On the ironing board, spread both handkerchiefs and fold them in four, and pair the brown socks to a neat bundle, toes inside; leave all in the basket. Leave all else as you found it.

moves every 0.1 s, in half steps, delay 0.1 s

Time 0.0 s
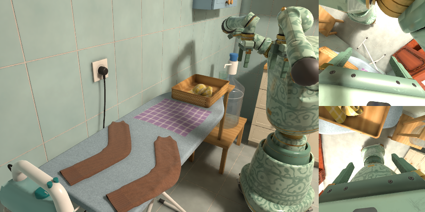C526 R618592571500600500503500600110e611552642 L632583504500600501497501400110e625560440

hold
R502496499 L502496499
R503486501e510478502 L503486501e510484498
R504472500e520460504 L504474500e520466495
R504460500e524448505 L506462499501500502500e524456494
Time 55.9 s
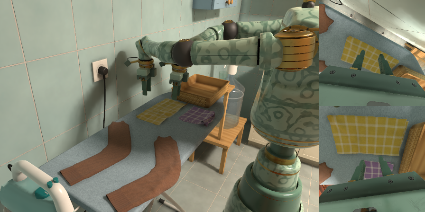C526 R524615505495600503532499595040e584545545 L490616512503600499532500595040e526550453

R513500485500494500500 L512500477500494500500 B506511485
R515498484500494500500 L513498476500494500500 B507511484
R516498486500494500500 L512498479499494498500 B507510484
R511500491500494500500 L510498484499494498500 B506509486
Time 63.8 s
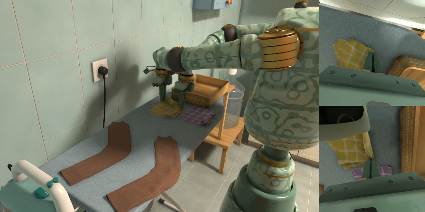C526 R533630514493600503555501584002e589551557 L510632529504600495555501584003e523559463

R516514521 L514512522
R511504515502500499511 L512504517503500501507
R511498515 L510500513
R510498513 L510498513500500500500
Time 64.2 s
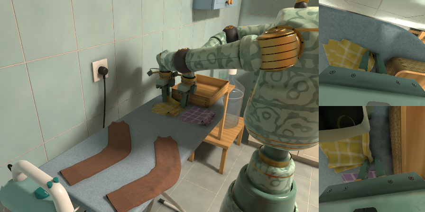C526 R536633520494600504555500584018e592553561 L514635534504600497555500584018e528561468

R508498512 L508498512
R508496512 L509490511500498500500
R505482506 L503456503500490500500
R503466501497500499503 L494418492500480500500
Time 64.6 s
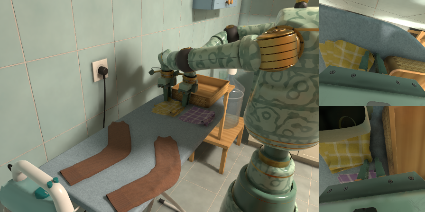C526 R538633523494600504555500584018e594552564 L516635537504600497554500584018e531561471

R502452499 L467404466498460501500e445440457
R502444499496500500504 L447412445497440499505
R503440501496500500500 L431432426497430499500
R504440500495500498506 L426452413497428499504
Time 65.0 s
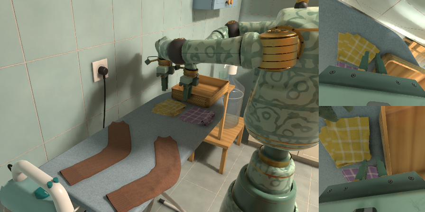C526 R538624523494600502555502584025e595546566 L510617531504600498529501596022e520550462

R502446505495500498500 L431468400498428501500
R494456511496500500505 L442476390498428501503
R474474516496500500500 L462484381498428501500e463468385
R455490516495500498504 L480490377498428501500
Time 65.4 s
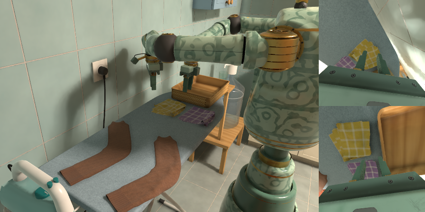C526 R538613524494600498555505584036e597540569 L496609511503600500477501597029e510544442

R448500512495498498500 L489494373498428501500
R454502510496500500500 L493496378498430501500
R467502509496500502500 L497496401498442501500
R479500507 L500496432497456499503
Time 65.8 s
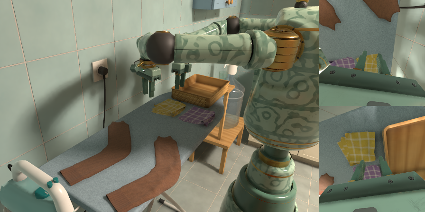C526 R528612527496600494554507584040e594542565 L493608485500600501431500573029e506538416

R489500505498500501500 L501498462497472499500
R495500502 L500500480498486501500
L500500491498494501500
hold
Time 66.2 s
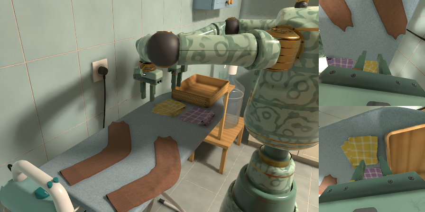C526 R525612528495600493554509584040e592543563 L493607476500600500417500555032e507537406

hold
hold
R475526494504502498500
R450554485505506496497
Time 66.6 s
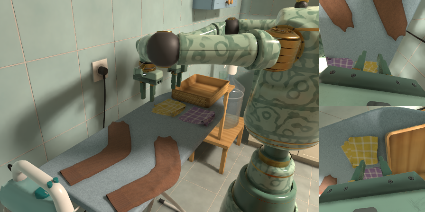C526 R524612528495600493555509583040e592543563 L493607475500600500416500554032e507537406

R442570482506506495500
R450572487507506497500
R471564493508506499500
R488552497508506499500
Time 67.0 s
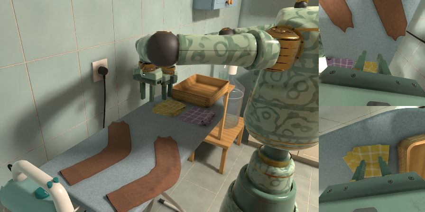C526 R514627525500600497559503581037e584553545 L493607475500600500416500554032e507537406

R497538499
R499524498503500501500
R497510493501494502500
R497502484501490502500
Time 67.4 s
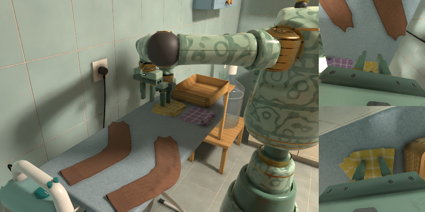C526 R513634525500600500560500580037e582559535 L493607475500600500416500554032e507537406

R497500479500488500497
R495500478500486500500
R495500478500486500500
R495498480500488500500
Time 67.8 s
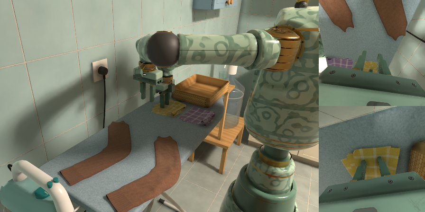C526 R512634520500600500552500586034e581559531 L493607475500600500416500554032e507537406

R496498482500488500500
R496492482500488500500
R500462489500494500503
R507430501501500502505e502454573
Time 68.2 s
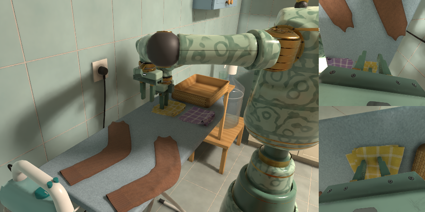C526 R511633516500600500544500590034e580559526 L493607475500600500416500554032e507537406

R529424520497506503500e517442615
R552432533493512503505
R559446537488514503500
R550460532488514503500
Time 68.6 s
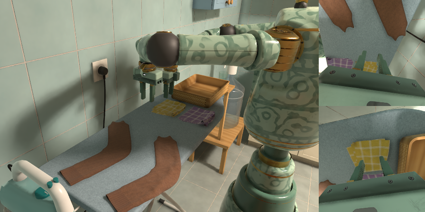C526 R517618521497600497549504587044e584549547 L493607475500600500416500554032e507537406

R534474522493510503500
R520486511496506502500
R511494504
hold
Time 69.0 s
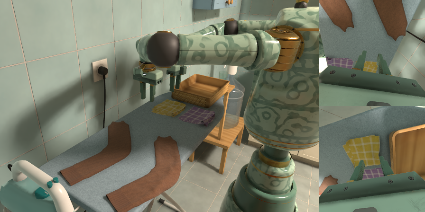C526 R524614525494600493554509584044e591545561 L493607475500600500416500554032e507537406

hold
hold
hold
R499532503501502497504
R497566503501504497500
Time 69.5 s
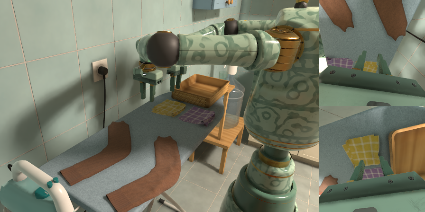C526 R524614525495600493554509584044e591544561 L493607475500600500416500554032e507537406

R498580501502504499500
R500574500504504500500
R502562499
R502546499
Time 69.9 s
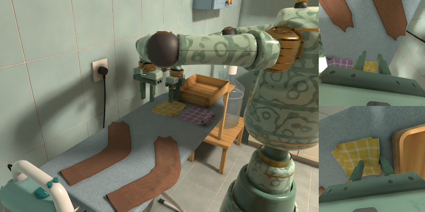C526 R523631526496600495557506582048e590554557 L493607475500600500416500554032e507537406

R500526500500502500500
R500512500500504500490
R498508495500506500490
R492508488498506501490
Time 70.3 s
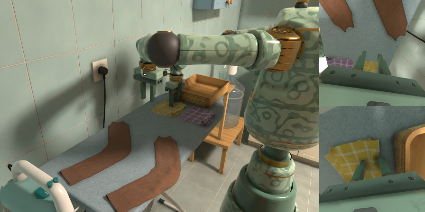C526 R523635526496600496559505581039e589557555 L493607475500600500416500554032e507537406

R491508484498504501490
R490508483498504501490
R490506483497504499490
R492506486497504499490
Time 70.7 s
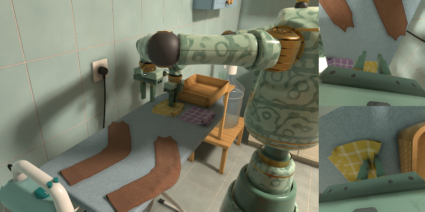C526 R521635524496600496561505579019e588558552 L493607475500600500416500554032e507537406

R495504489498504501490
R499500492498502501495
R499486494498500501495
R498472496
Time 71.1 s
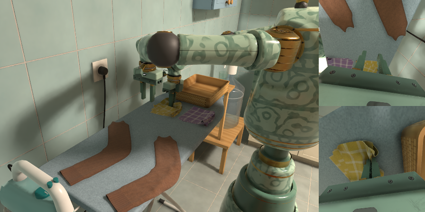C526 R521634522497600495563506577003e587558550 L493607475500600500416500554032e507537406

R500474500
hold
hold
hold
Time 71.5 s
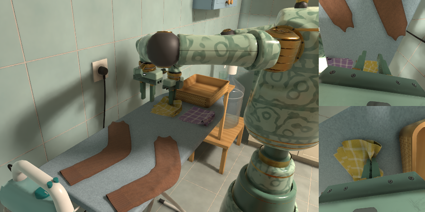C526 R520631522496600495563506578003e587555552 L493607475500600500416500554032e507537406

R498458495
R493416490502498499500
R492392488e490430502
R494390487502498499500
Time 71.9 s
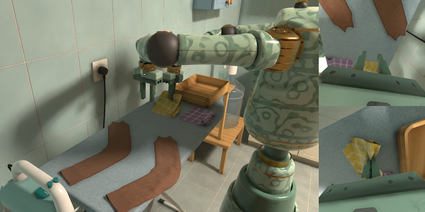C526 R519620521496600496562506578003e587551553 L493607475500600500416500554032e507537406

R504390494
R520394504499498498500
R543408522499498498500
R564426539502498499500
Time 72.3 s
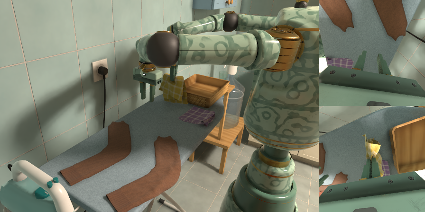C526 R522597521497600496561505579003e587536555 L493607475500600500416500554032e507537406

R579444550502498499500
R589458556499498498500
R590472563498498496500
R588484568500498496500
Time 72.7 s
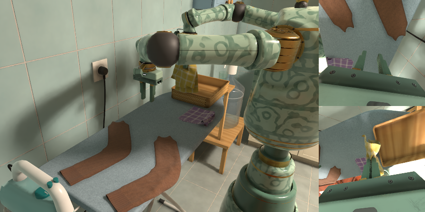C526 R538586532496600497560505580003e600526570 L493607475500600500416500554032e507537406

R580504576501496497500
R571524580
R557554573501498497500
R543578562
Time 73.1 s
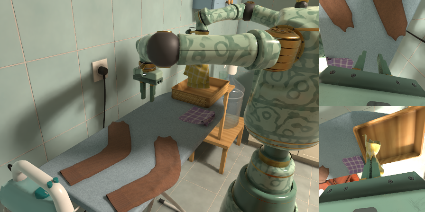C526 R554588548497600497558504581003e617526584 L493607475500600500416500554032e507537406

R534590551503498497500
R532592547
R539588553502498499500
R546580563502498499500
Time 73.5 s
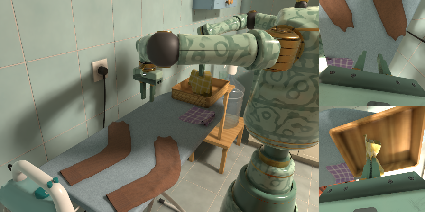C526 R561607559499600498557502582003e626537589 L493607475500600500416500554032e507537406

R549572570502498499500
R549568570502498499500
R545562565
R539554557502498499500
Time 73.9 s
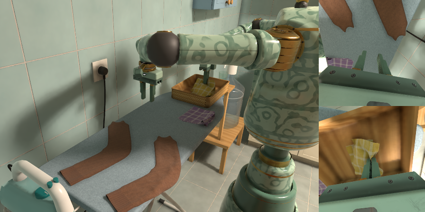C526 R571623574500600499556501583003e637546592 L493607475500600500416500554032e507537406

R528540542502496499500
R519526529502496499511
R515512518
R511502515501500502506
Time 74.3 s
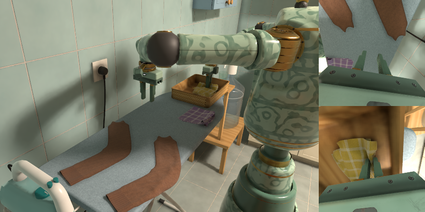C526 R576631582500600500554500584014e644551593 L493607475500600500416500554032e507537406

R510498513
R509498511500500500503
R508496512
R507490510
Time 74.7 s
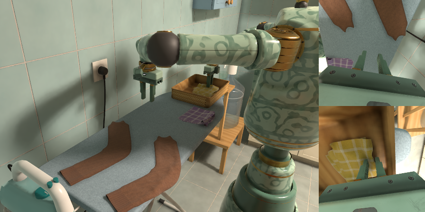C526 R578631585500600500554500584020e646551593 L493607475500600500416500554032e507537406

R505464506
R502436499500500500509
R491420484
R480420470500500500511
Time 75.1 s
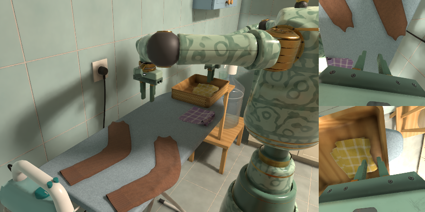C526 R579621586499600500554500584029e649547594 L493607475500600500416500554032e507537406

R475440463
R478464466
R486482478
R492490486
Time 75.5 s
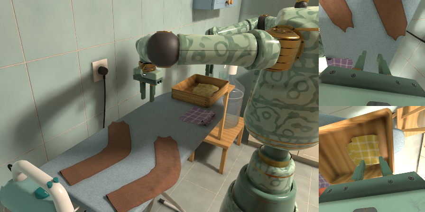C526 R574610579500600500554500584040e645541594 L493607475500600500416500554032e507537406

hold
hold
hold
R493514490500470500511
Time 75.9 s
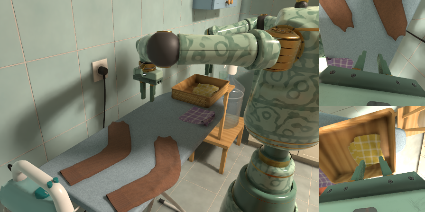C526 R573609578500600500554500584040e644541594 L493607475500600500416500554032e507537406

R486528480500440500522
R485536476500428500500
R485536476500426500511
R485536476500426500500
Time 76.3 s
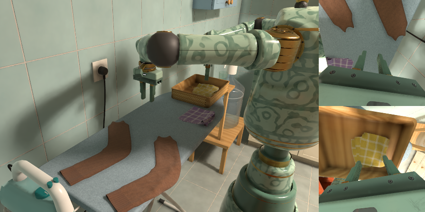C526 R571615574500600500516500599073e641545593 L493607475500600500416500554032e507537406

R486538480500426500507
R490540483500426500500
R492540488500426500500
R497536493500426500500
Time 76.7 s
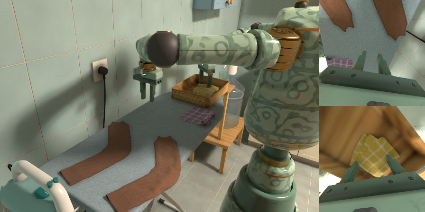C526 R568624570500600500461500592080e636552591 L493607475500600500416500554032e507537406

R499532498500432500500
R500526500501454502500
R502520499501478502500
R501518497
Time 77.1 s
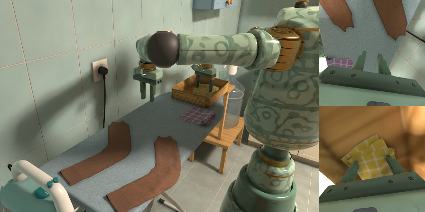C526 R567630569500600500428500569080e635557590 L493607475500600500416500554032e507537406

R501520497500498500500
R502514490500494500500
R503504483500488500500
R504502479500484500500
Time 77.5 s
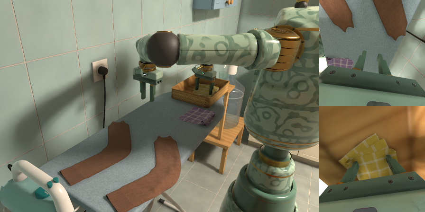C526 R567633568499600500425500566080e635559589 L493607475500600500416500554032e507537406

R505504478500484500500
R505504478499484498500
R505502478499484498500
R505502476500484500500
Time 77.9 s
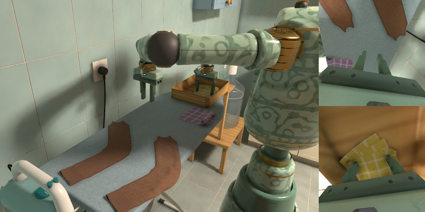C526 R568633564500600500417500556080e634560589 L493607475500600500416500554032e507537406

R505496478500486500500
R504464485499498498500e496474506
R500426491498518501500
R497400488496544502500
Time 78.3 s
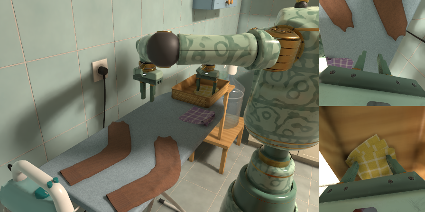C526 R569628560500600500415500552080e634558589 L493607475500600500416500554032e507537406

R494396476496564502489
R485412447496572500500
R477436420496574500489
R471464401496576500500
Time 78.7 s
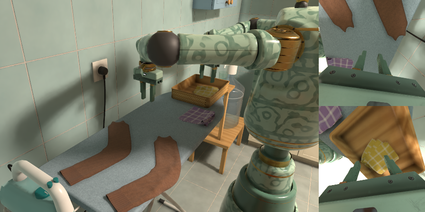C526 R567609552498600498447501585058e631545591 L493607475500600500416500554032e507537406

R469484393496576500489
R470500391493574499500
R473510392493574499493
R476520393494576501500
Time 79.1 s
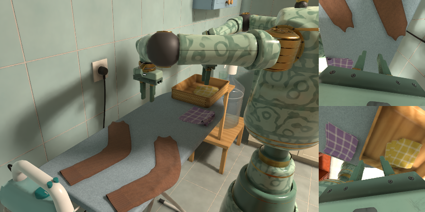C526 R561607530497600496499504600040e616539584 L493607475500600500416500554032e507537406

R477524396494572501500
R483520418493560499500
R488514444495546498500
R493508470496530500500
